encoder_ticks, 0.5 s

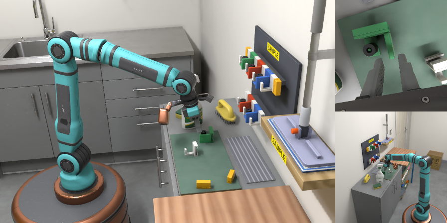R joints 25 1 107 6 58 157, 658 -256 889, 25 -2 -97, -8 -100 0, 23. Base. Camera 384 -1684 1730, 9 88 -46, 99 -12 -5
2331,2063,3261,2113,2712,3840,23,0,0,2048

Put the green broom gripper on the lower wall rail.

2331,2068,3278,2117,2683,3835,23,0,0,2048
